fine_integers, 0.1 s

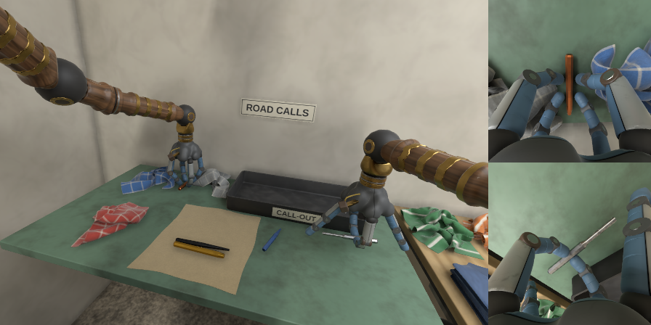R 595 -381 44, 0 1 -100, 100 9 0, 9, tips 0 -14 163, 129 0 171, 0 14 163, -130 0 171. L 815 264 18, 0 0 -100, -69 73 0, 37, tips 0 29 179, 28 0 179, 0 -28 179, -28 0 179. Base. Camera -42 -196 485, 90 22 -36, 26 -96 6
59549,-38064,4416,-21206,-23125,-84,867,0,-1389,16284,12926,-1,17095,-3,1438,16286,-12953,-6,17077,81461,26378,1816,-11634,29176,33,3743,0,2873,17866,2848,24,17888,0,-2831,17881,-2808,27,17889,0,0,0

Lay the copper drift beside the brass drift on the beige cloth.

59571,-38057,4431,-21205,-23124,-85,0,0,-941,15973,12988,-2,17048,-35,831,15884,-12927,0,17100,81470,26377,1721,-11634,29174,40,3569,0,2668,17863,2648,27,17887,0,-2629,17877,-2659,26,17880,4,13,4
